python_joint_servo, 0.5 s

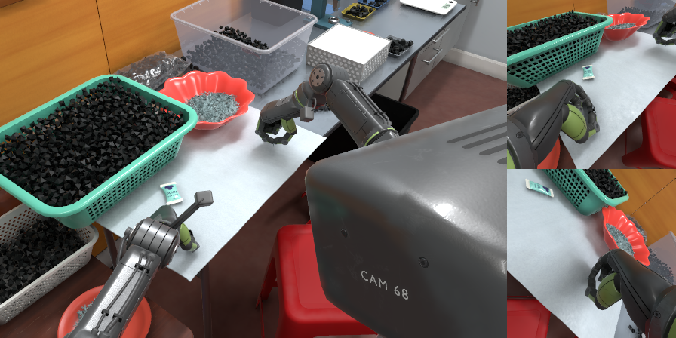R joints 43 52 -7 47 68 -71 -49, 537 -582 24, 1 -1 -100, 96 29 0, 0, tips 17 41 106, 20 51 107, 6 43 70, -10 41 62, -22 40 56. L joints 66 -8 -85 61 47 -43 68, 511 -250 5, -16 -46 -87, -95 32 1, 4, tips 17 -33 106, 18 -59 108, 6 -45 63, -10 -42 56, -22 -41 51. Torso joints 288. Camera 82 163 725, 42 -61 -67, -80 -59 4
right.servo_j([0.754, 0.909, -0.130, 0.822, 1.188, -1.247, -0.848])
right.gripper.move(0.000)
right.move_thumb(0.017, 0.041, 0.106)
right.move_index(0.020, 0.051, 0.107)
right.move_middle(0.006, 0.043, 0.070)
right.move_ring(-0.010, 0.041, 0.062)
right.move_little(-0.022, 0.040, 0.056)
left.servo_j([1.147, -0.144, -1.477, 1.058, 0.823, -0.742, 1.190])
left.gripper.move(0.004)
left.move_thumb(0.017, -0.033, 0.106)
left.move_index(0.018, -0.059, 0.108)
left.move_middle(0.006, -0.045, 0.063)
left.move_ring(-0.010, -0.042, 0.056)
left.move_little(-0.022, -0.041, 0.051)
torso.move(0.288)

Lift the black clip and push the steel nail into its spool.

right.move_thumb(0.018, 0.044, 0.104)
right.move_index(0.020, 0.048, 0.105)
right.move_middle(0.006, 0.044, 0.069)
right.move_little(-0.021, 0.040, 0.056)
left.servo_j([1.217, -0.131, -1.525, 1.092, 0.878, -0.746, 1.236])
left.gripper.move(0.000)
left.move_thumb(0.020, -0.051, 0.096)
left.move_index(0.023, -0.040, 0.096)
left.move_middle(0.006, -0.044, 0.063)
left.move_ring(-0.010, -0.043, 0.056)
left.move_little(-0.021, -0.041, 0.051)
